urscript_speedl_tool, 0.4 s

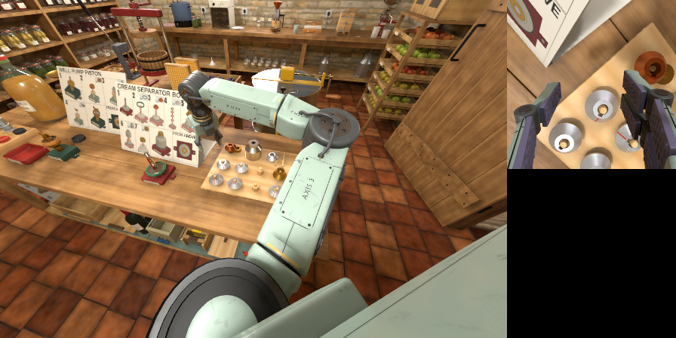R -176 433 526, -8 97 24, 82 -7 57, 64. Base. Head -22 48. Camera 556, 0 74 67, 100 0 0

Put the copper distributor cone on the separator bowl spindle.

speedl(in_tool([0.009, 0.193, 0.071, 0.08, -0.38, 0.09]), a=5)
rq_move(119)
set_base([0.000, 0.000, 0.000])
set_head([0.00, 0.00])
